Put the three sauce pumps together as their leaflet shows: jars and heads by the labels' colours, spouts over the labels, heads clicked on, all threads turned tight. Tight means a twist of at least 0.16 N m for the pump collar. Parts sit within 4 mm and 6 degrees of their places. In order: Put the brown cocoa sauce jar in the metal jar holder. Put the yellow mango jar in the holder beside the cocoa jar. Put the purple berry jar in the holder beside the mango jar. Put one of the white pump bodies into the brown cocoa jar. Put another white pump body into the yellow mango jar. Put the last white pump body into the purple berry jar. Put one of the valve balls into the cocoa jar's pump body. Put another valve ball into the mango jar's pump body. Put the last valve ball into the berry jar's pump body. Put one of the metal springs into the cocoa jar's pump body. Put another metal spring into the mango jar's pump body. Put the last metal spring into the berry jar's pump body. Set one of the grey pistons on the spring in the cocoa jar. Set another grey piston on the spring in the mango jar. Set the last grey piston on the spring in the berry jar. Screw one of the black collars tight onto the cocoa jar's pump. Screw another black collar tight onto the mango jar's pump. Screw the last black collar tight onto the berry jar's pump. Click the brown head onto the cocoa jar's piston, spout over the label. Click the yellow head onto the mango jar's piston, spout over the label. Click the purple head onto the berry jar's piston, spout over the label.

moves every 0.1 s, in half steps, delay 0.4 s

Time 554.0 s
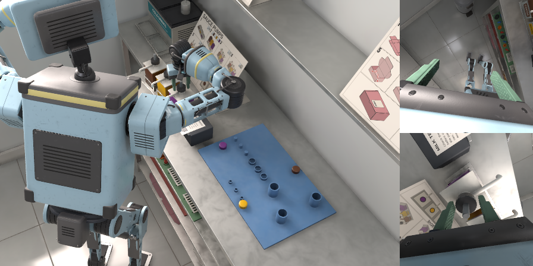C549 R483853624500600500403500477047e533803565 L358793621500600500598500478110e291774612

R500500500500546500500
R500500500500594500500
R500500500500610500500
R500500500500608500500e499498502
R500500500500608500500
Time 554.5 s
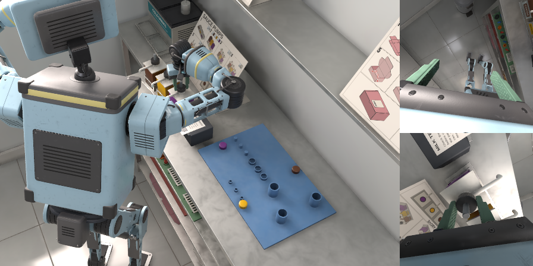C549 R483853624500600500402500481041e533803565 L358793621500600500598500478110e291774612

R500500500500610500500
R500500500500610500500
R500500500500610500500e499500502
R500500500500610500500
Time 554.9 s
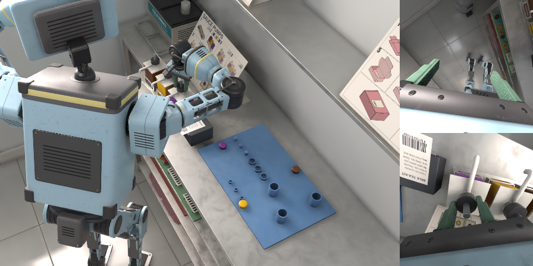C549 R483854624500600500419499559041e533804565 L358793621500600500598500478110e291774612

R500500500500610500500
R500500500500610500500e500498500
R498500499500608500500
R498500499500608500500
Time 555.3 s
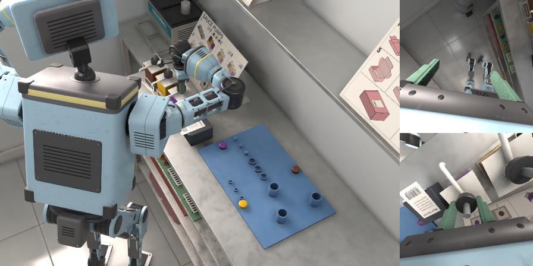C549 R483854624500600500489500599041e533804565 L358793621500600500598500478110e291774612

R498500499500610500500
R498500499499610502500
R498500499499610502500e499500502
R498500499499610502500
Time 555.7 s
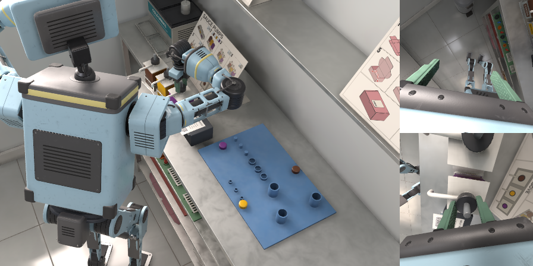C549 R483854624500600501573500568041e533805565 L359793621500600500598500478110e291774612

R498500499499610502500
R500500500500610500500
R500500500500608500500e499500502
R498498499500608500500
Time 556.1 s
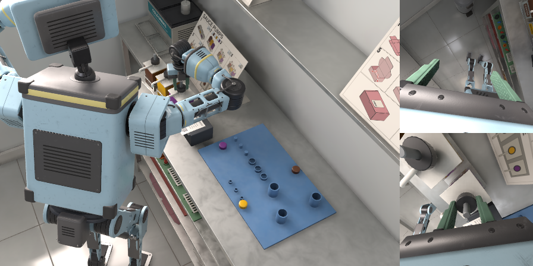C549 R483854624500600500600500502041e533805565 L359793621500600500598500478110e291774612

R498498499500610500500
R498500499499610502500e500500500
R500500500499604502500
R499500502500566500500
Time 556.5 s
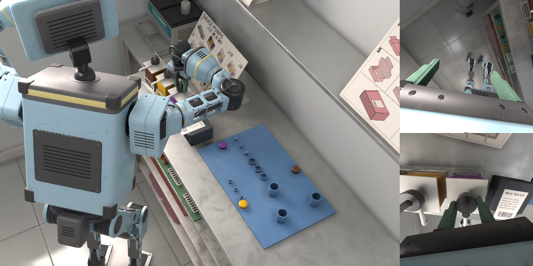C549 R483854624500600500569500428041e533806565 L358793621500600500598500478110e291774612

R500500500500526500500
R500500500
hold
hold
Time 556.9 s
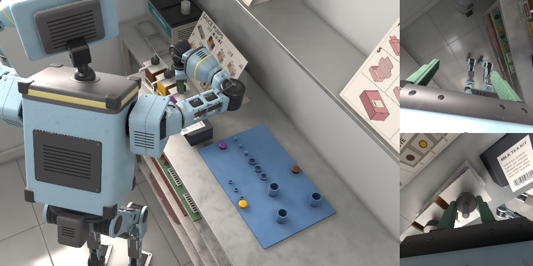C549 R483854624500600500502500400042e533806565 L358793621500600500598500478110e291774612

R502500501500498500500
R502500501500494500511
R500500500
hold
hold
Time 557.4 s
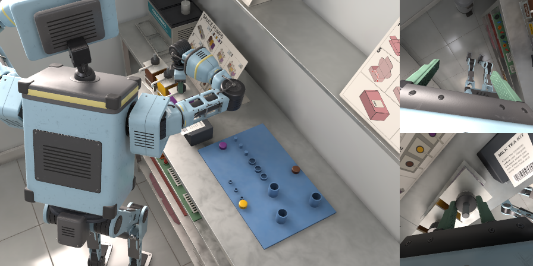C549 R483854624499600500498500400041e533806565 L358793621500600500598500478110e291774612

hold
hold
R500472500
R502442501
R502426501
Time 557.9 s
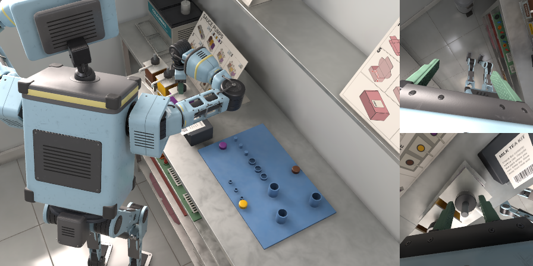C549 R483854624499600500500500400052e533806565 L358793621500600500598500478110e291774612

R505424496
R522434486
R543450471
R567472453
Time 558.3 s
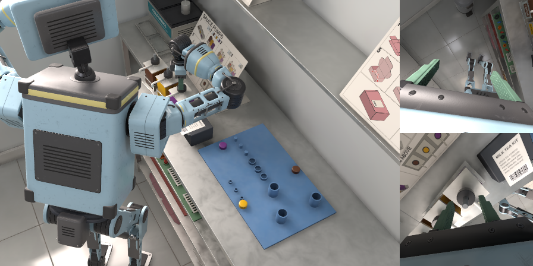C549 R483845624499600500500500400052e533804566 L358793621500600500598500478110e291774612

R583490440e542488411
R589506434
R591516435
R590526437
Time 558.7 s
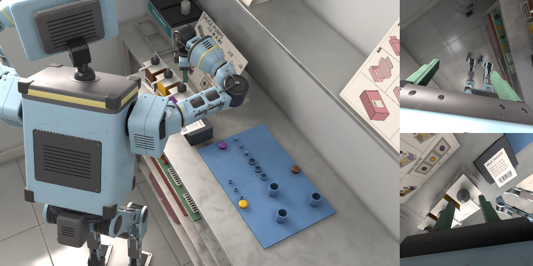C549 R490832619499600500500500400052e535798562 L358793621500600500598500478110e291774612

R589528439
R588530436
R588530436
R588528436
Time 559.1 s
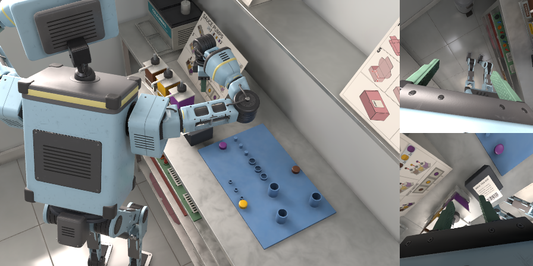C549 R510834605499600500500500400052e544798542 L358793621500600500598500478110e291774612

R588528436
R587530438
R589530439
R590530437498500499500
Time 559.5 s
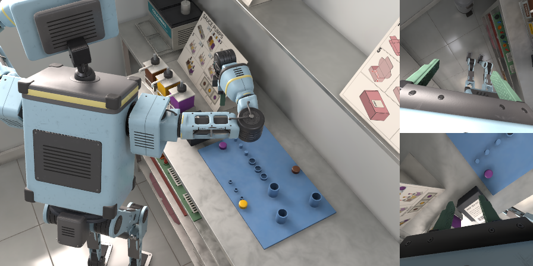C549 R529841591499600500500500400052e546798520 L358793621500600500598500478110e291774612

R588530436e487494448
R588530436e487498455
R588528436e488498463
R588528436
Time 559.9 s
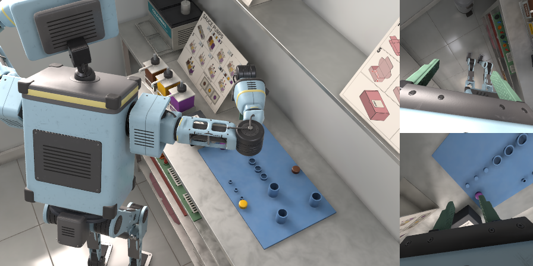C549 R549847578499600500500500400052e544795503 L358793621500600500598500478110e291774612

R587530438
R587532438
R587534438
R586538439
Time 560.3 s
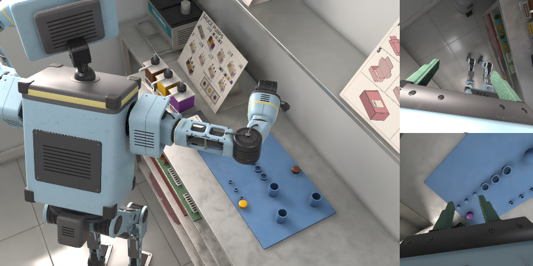C549 R568854564499600500500500400052e542794493 L358793621500600500598500478110e291774612

R583544440
R575554444
R565562452499498497500
R544560469
